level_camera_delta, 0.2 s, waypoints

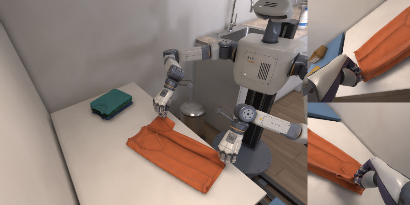R 2 649 761, -7 100 -7, -67 -10 -74, 0, tips 15 39 125, 22 52 126, 4 49 126, -13 47 122, -27 49 109. L 250 725 540, 0 100 0, 67 0 75, 0, tips 15 -38 125, 22 -51 126, 4 -49 126, -13 -47 121, -28 -49 109. Base. Camera 1567, -5 59 80, 100 8 0

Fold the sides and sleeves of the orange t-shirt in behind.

R523504526489500509501t502521492i498487495m500494497r500500500l500500500 L511501511487500512500t502480492i498512495m500505497r500500500l500500500 B500500500
